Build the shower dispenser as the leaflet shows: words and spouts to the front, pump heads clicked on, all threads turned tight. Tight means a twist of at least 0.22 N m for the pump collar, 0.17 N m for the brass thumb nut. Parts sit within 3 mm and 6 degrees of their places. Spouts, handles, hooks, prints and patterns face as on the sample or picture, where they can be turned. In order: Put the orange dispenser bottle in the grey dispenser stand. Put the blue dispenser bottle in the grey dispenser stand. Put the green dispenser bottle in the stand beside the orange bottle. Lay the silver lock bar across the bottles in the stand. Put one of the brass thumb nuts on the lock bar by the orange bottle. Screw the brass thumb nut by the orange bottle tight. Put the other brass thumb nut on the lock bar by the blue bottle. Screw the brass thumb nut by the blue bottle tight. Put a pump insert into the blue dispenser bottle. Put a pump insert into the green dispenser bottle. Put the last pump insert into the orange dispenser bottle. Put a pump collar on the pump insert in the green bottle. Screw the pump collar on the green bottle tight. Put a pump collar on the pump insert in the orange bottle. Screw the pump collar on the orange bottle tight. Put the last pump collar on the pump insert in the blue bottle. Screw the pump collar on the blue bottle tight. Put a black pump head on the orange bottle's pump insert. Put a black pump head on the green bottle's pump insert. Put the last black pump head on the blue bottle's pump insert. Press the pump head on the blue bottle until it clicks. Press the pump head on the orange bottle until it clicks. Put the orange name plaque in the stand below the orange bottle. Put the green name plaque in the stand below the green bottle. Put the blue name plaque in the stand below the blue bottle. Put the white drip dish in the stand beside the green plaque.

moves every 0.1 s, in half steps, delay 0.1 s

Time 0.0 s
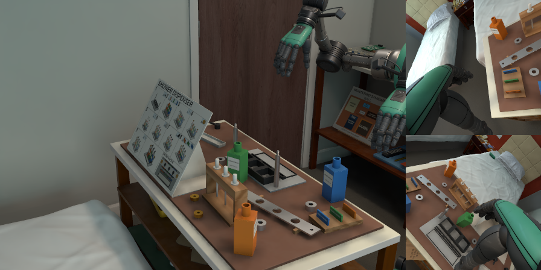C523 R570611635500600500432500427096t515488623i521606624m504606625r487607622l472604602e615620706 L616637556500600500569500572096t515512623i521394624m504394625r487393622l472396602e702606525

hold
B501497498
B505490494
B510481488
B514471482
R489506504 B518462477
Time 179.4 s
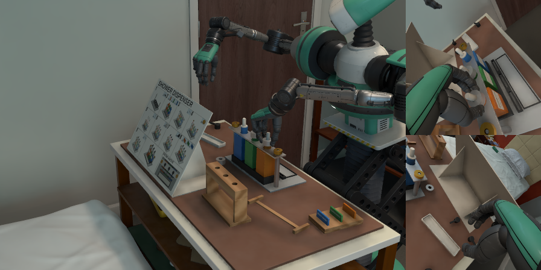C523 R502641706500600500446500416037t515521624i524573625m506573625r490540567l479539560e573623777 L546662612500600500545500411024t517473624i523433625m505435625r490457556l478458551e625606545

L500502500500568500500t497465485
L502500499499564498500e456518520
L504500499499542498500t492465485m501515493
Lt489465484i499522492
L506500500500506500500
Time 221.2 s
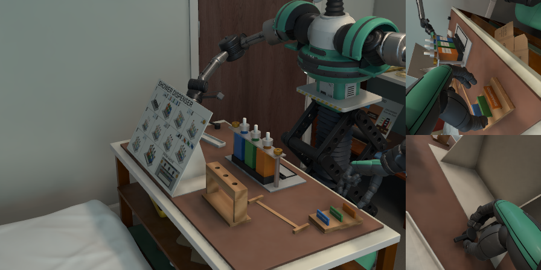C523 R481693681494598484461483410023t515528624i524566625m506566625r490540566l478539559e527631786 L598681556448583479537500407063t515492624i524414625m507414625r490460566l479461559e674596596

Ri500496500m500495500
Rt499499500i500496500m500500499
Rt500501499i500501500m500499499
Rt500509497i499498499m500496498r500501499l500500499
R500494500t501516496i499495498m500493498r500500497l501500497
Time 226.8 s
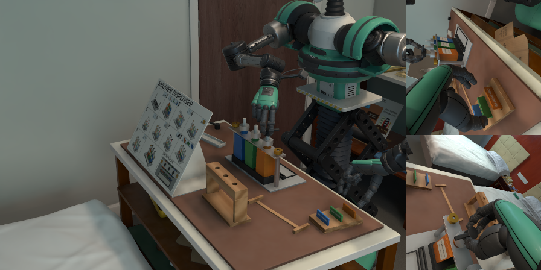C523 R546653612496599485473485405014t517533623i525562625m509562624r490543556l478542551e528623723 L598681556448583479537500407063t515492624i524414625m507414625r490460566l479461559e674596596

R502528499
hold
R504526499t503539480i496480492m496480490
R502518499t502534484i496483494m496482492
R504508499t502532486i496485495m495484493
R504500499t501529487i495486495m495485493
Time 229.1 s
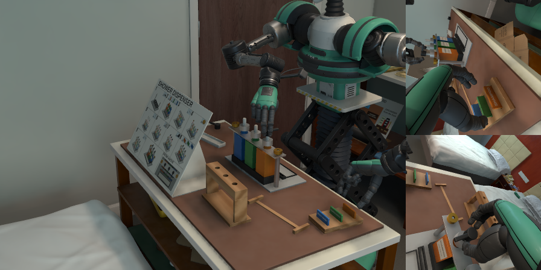C523 R547653612497599487473486405034t516522624i524572625m507571625r490541561l478540555e528622723 L598681556448583479537500407063t515492624i524414625m507414625r490460566l479461559e674596596

R500498500r500498503l500499503
R497474505500494500500r500499503l500500502
R496446514501484502500
R486452547503472501500r500501502
R472474583503460501500t499500500
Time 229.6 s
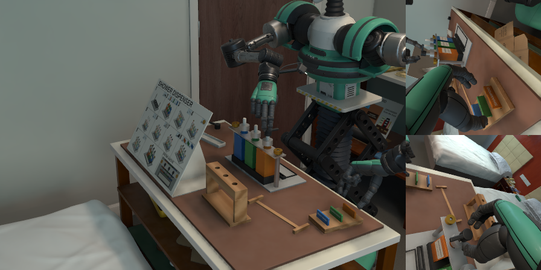C523 R546646615497599486481486403034t516522624i524571625m507571625r490539564l478539560e525619727 L598681556448583479537500407063t515492624i524414625m507414625r490460566l479461559e674596596

R465490601503454501500
R465498606504454501500
R466506605504452501500
R466512603504452501500
R465520601505452503500
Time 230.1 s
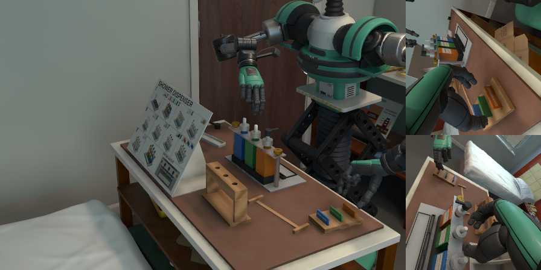C523 R537644642500599488523489403034t515522624i524571625m507571625r490540566l478539560e518621753 L598681556448583479537500407063t515492624i524414625m507414625r490460566l479461559e674596596

R467528601505452503500
R467536601504452501500e506508572
R469540600504452501500
R468544598505454503500
R468546596505454503500
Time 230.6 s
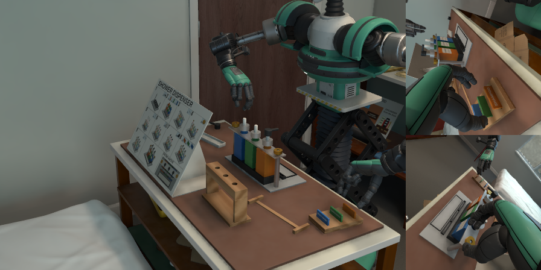C523 R528653668501600491563492423034t515522624i524571625m507571625r490540566l478539560e520624772 L598681556448583479537500407063t515492624i524414625m507414625r490460566l479461559e674596596

R470546596506454500500
R470546598506452500500
R468546598505452503500
R468546598505454503500
R470546598505454503500e507494529
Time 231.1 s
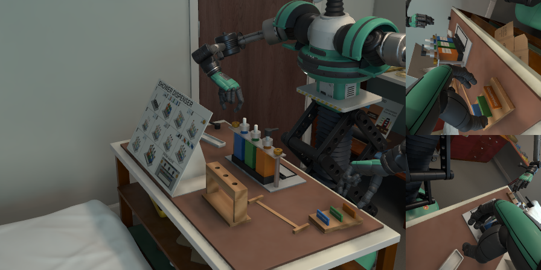C523 R520664694502600495590496456034t515522624i524571625m507571625r490540566l478539560e524626782 L598681556448583479537500407063t515492624i524414625m507414625r490460566l479461559e674596596

R470548598505452503500e507492527
R470546596505452503500e508494525
R470546596507454502500
R478552574507460502500
R487558546504470501500
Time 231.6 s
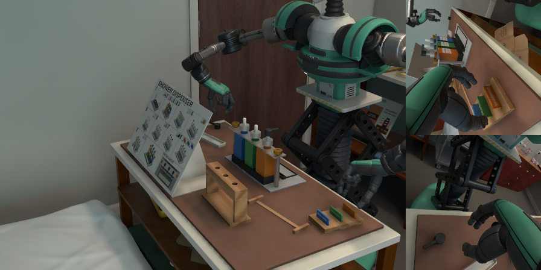C523 R511677719501600499600499498034t515522624i524571625m507571625r490540566l478539560e526625789 L598681556448583479537500407063t515492624i524414625m507414625r490460566l479461559e674596596

R496542520503482501500
hold
R501502502
hold
hold
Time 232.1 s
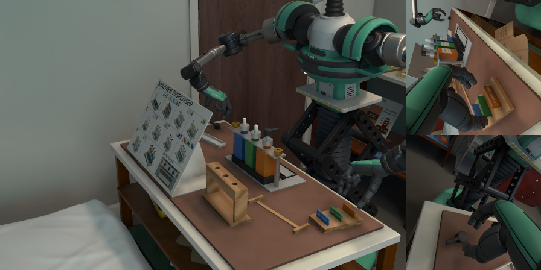C523 R510684723500600500600500509034t515522624i524571625m507571625r490540566l478539560e526626788 L598681556448583479537500407063t515492624i524414625m507414625r490460566l479461559e674596596

hold
R499518498500496500500
R499536498500494500500
R500540500
R500534500t500502500i500499500m500497500
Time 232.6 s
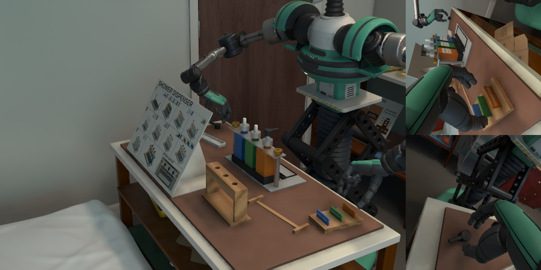C523 R510690723500600500599500511034t515522624i524571625m507571625r490540566l478539560e526628787 L598681556448583479537500407063t515492624i524414625m507414625r490460566l479461559e674596596

R500520500t500504500i500496500m500495500
Rm500495500
R500500500t500503500i500496500m500495500
Rt500503500i500496500m500495500
Rt500503500m500495500
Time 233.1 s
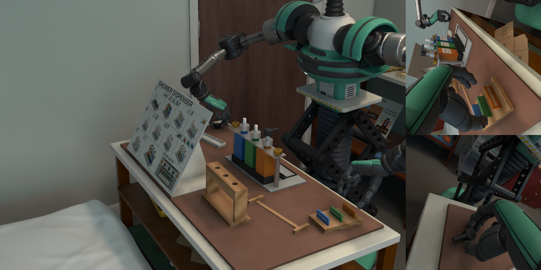C523 R510692723500600500599500511023t515527624i524566625m507564625r490540566l478539560e526629786 L598681556448583479537500407063t515492624i524414625m507414625r490460566l479461559e674596596

Rt500503500i500496500m500495500
Rt500499500i500496500m500499499
Ri500496500m500500499
R500494500500502500500t501505499i500499500m500497499
R502466499500510500500t501514497i499497499m499493498r500501498l501500498
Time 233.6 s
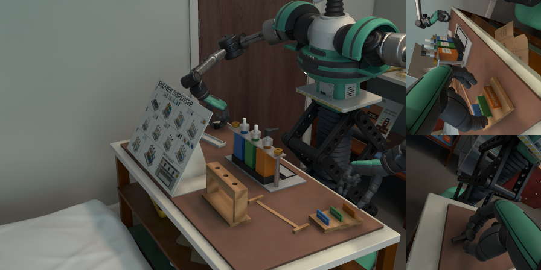C523 R510692723500600500599500511020t515526624i524562625m507561625r490540566l478539560e526629786 L598681556448583479537500407063t515492624i524414625m507414625r490460566l479461559e674596596

R507434496500522500500i499498499r500500497
R522416483500536500500t501513497i499495498r500500497l501500497e503470528
R538412467500546500500t501514496i499493498m500493497r500500497e505470530
R547418449499550498500t501515495i499492497m500492496r500500497l501500497e505478522
R548426434499552498500t501517495i499492497m500491496r500500497
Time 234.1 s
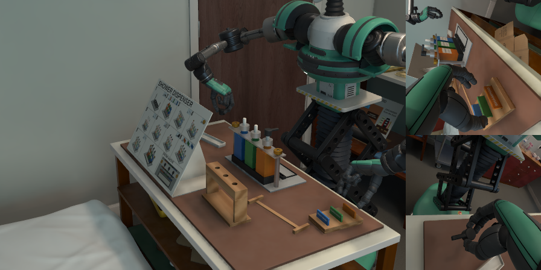C523 R518671716500600500597500477017t515530624i524563625m506560625r490540561l479539556e527623793 L598681556448583479537500407063t515492624i524414625m507414625r490460566l479461559e674596596

R543436419499552498500t501518494i498491497m500490496r500500497l500500498
R536448411499552498500r500501497l500500498
R527458401498552501500l500500498
R521466397498550501500
R518470393498548501500i499491497r499501499l500501499e476500445
